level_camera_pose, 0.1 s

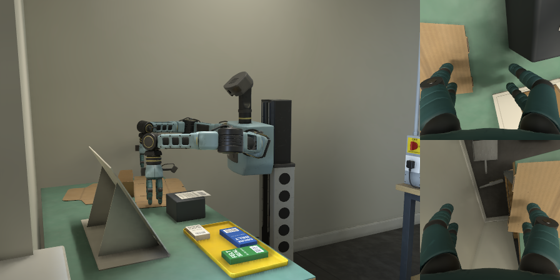R -357 411 2027, -5 99 12, 22 12 -97, 112, tips 19 -66 131, 19 66 131, -19 66 131, -19 -66 131. L -217 411 1405, 1 99 -12, 21 -12 -97, 87, tips 19 37 131, 19 -66 131, -19 -67 131, -19 37 131. Base. Camera 456, 0 13 99, 100 1 0
R411603757495599512522512403112t500500500i500500500m500500500r500500500 L446603601501599488521488403087t500500500i500500500m500500500r500500500 B500500500

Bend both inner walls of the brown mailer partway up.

R409606767496599517522517404112 L449606591503599484522484404087
